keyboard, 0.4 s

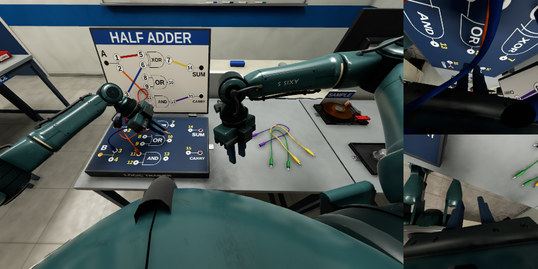R 108 379 234, 20 94 -27, 80 1 61, 30. L -156 430 382, 61 79 0, 3 -2 100, 10. Base. Head -13 50. Camera 534, 0 77 64, 100 0 0

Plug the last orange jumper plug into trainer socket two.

R> d33 w16 e14 L> a28 r44 w10 i5 e19 j22 x10
